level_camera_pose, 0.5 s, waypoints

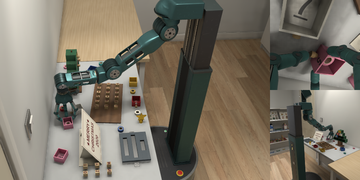R -323 1198 1176, 10 94 -32, 27 -33 -90, 44, tips 0 -21 148, 30 17 152, -30 17 152. Base. Camera 1228, 3 64 76, 100 -4 0
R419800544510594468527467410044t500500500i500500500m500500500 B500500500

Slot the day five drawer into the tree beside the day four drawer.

R419797544510594468527467410031t500498500i485492495m514492495
